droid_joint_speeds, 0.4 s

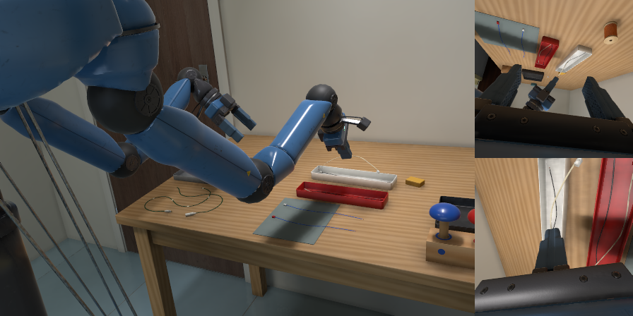R joints 3 41 74 0 -84 -107, 763 -250 112, 52 -3 -86, -83 -25 -49, 0. L joints -5 38 87 42 -102 -53, 656 20 190, 19 -68 -71, 97 25 2, 94. Torso joints 572. Camera -345 -780 597, 71 60 -36, 60 -79 -12

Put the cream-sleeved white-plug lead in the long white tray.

[-0.01, 0.28, -0.62, 0.00, 0.37, 0.02, 1.00, 0.00, 0.00, 0.00, 0.00, 0.00, 0.00, 0.00, 0.000]
